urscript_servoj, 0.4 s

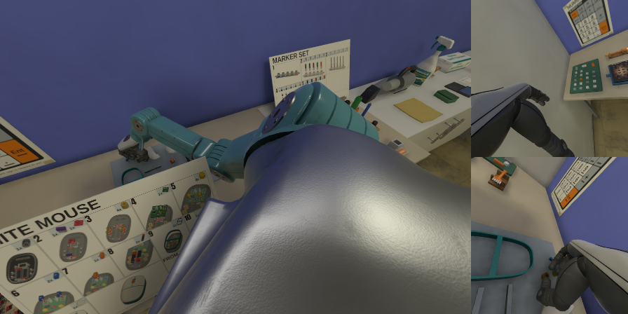R joints 33 20 0 71 29 -65 -20, 588 -347 833, 0 0 -100, 98 20 0, 10, tips 17 29 107, 18 65 108, 6 44 74. L joints 8 80 33 115 82 -92 20, 399 459 1183, 0 0 -100, -100 0 0, 96, tips 15 12 123, 21 -106 124, 4 -106 125. Torso joints 347. Base. Head -69 51. Camera 82 -71 1397, 23 -59 -78, -93 -36 0
servoj([0.5826, 0.3441, 0.0009, 1.2362, 0.5132, -1.1260, -0.3404]) # right
rq_move(228) # right
set_thumb([0.017, 0.029, 0.107]) # right
set_index([0.018, 0.065, 0.108]) # right
set_middle([0.006, 0.044, 0.074]) # right
servoj([0.1454, 1.4001, 0.5707, 2.0087, 1.4293, -1.6018, 0.3419]) # left
rq_move(0) # left
set_thumb([0.015, 0.012, 0.123]) # left
set_index([0.021, -0.106, 0.124]) # left
set_middle([0.004, -0.106, 0.125]) # left
set_torso([0.347])
set_base([0.000, 0.000, 0.0000])
set_head([-1.2028, 0.8915])

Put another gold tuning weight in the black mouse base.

servoj([0.5798, 0.3398, -0.0007, 1.2117, 0.5147, -1.0999, -0.3523]) # right
rq_move(235) # right
set_thumb([0.017, 0.032, 0.107]) # right
set_index([0.018, 0.062, 0.108]) # right
set_base([0.000, 0.000, 0.0002])
